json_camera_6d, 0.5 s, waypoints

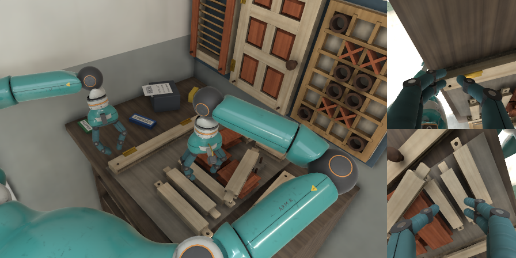R 25 118 825, -4 76 64, -97 14 -22, 46, tips 0 -32 145, 12 31 147, -12 31 147. L -262 60 955, 16 89 43, 91 -31 28, 18, tips 0 18 146, 12 -17 147, -12 -17 147. Base. Camera 742, 6 -76 -65
{"right": {"position": [0.025, 0.118, 0.825], "rotation": [0.256, 0.630, -0.733, -0.966, 0.137, -0.220], "gripper": 0.046, "thumb": [0.000, -0.032, 0.145], "index": [0.012, 0.031, 0.147], "middle": [-0.012, 0.031, 0.147]}, "left": {"position": [-0.262, 0.060, 0.955], "rotation": [-0.380, -0.347, 0.858, 0.910, -0.305, 0.279], "gripper": 0.018, "thumb": [0.000, 0.018, 0.146], "index": [0.012, -0.017, 0.147], "middle": [-0.012, -0.017, 0.147]}, "base": [0.000, 0.000, 0.000]}

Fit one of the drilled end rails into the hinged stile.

{"right": {"position": [-0.050, 0.155, 0.825], "rotation": [0.659, 0.508, -0.555, -0.751, 0.404, -0.522], "gripper": 0.046, "thumb": [0.000, -0.032, 0.145], "index": [0.012, 0.031, 0.147], "middle": [-0.012, 0.032, 0.147]}, "left": {"position": [-0.262, 0.060, 0.955], "rotation": [-0.380, -0.347, 0.858, 0.910, -0.306, 0.279], "gripper": 0.019, "thumb": [0.000, 0.018, 0.146], "index": [0.012, -0.018, 0.147], "middle": [-0.012, -0.017, 0.146]}, "base": [0.000, 0.000, 0.000]}
